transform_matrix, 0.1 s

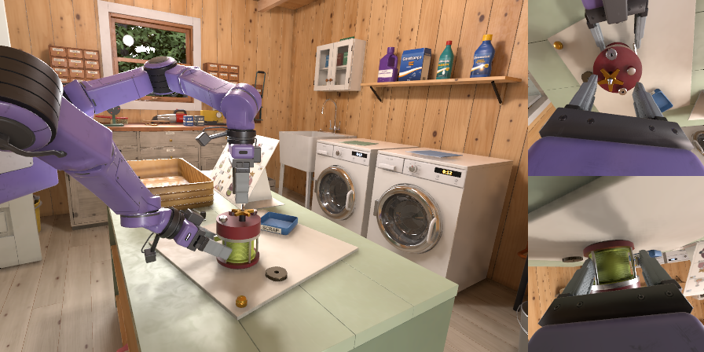R 492 203 51, 66 49 -56, -60 80 0, 80. L 543 218 183, 0 0 -100, -27 96 0, 64. Base. Camera 651 -467 394, -7 97 -23, 100 8 4
right matrix: -0.452 -0.596 0.664 0.492 -0.335 0.803 0.492 0.203 -0.827 -0.001 -0.563 0.051; gripper: 0.080
left matrix: -0.963 -0.270 0.002 0.543 -0.270 0.963 -0.002 0.218 -0.002 -0.003 -1.000 0.183; gripper: 0.064
base: 0.000 0.000 0.000

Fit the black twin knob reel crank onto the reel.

right matrix: -0.451 -0.597 0.663 0.492 -0.336 0.802 0.493 0.203 -0.827 -0.001 -0.563 0.051; gripper: 0.070
left matrix: -0.936 -0.353 -0.006 0.507 -0.353 0.936 0.000 0.261 0.006 0.002 -1.000 0.175
